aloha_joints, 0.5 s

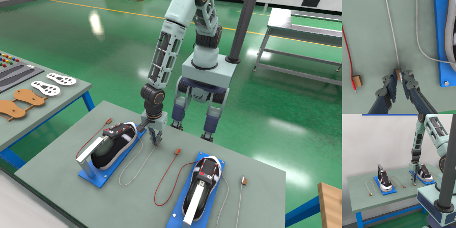R joints -1 45 -9 109 14 27 -24, 489 -57 41, 0 0 -100, 9 -100 0, 12. Torso joints 431. Base. Camera 892 206 698, -64 -30 -71, -44 90 2
[-0.011, 0.783, -0.164, 1.906, 0.249, 0.472, -0.415, 0.09, 0.431, 0.000, 0.000, 0.000]

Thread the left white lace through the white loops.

[-0.001, 0.811, -0.154, 1.896, 0.250, 0.452, -0.425, 0.09, 0.431, 0.000, 0.000, 0.000]
